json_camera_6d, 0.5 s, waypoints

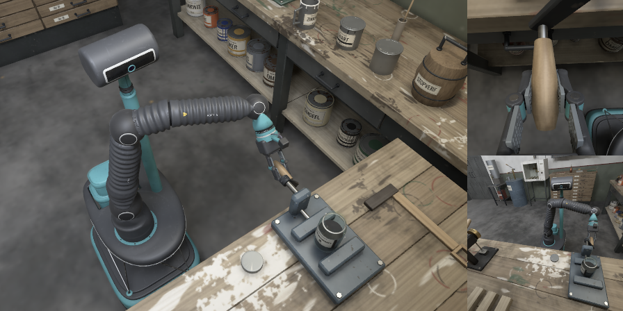R 154 58 1184, 37 89 28, -83 45 -33, 24. Camera 990, 0 -62 -79
{"arm": {"position": [0.154, 0.058, 1.184], "rotation": [0.423, 0.110, -0.900, -0.828, 0.452, -0.333], "gripper": 0.024}}

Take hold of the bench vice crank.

{"arm": {"position": [0.181, -0.001, 1.137], "rotation": [0.430, 0.103, -0.897, -0.826, 0.446, -0.345], "gripper": 0.014}}
